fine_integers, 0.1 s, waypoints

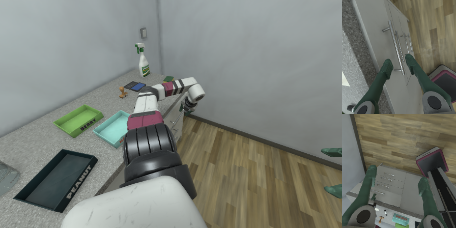R 526 69 296, 2 26 -97, -77 -62 -18, 100. L 322 593 118, -7 42 -90, 66 -66 -36, 32. Camera 74 79 615, 21 70 -68, 96 -29 0
52608,6897,29556,-26203,12265,1335,10000,32230,59315,11785,-25262,-9724,-1211,3215

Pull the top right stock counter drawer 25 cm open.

52598,6912,29564,-26205,12263,1335,10000,31092,63609,4267,-25348,-9748,-1277,3215
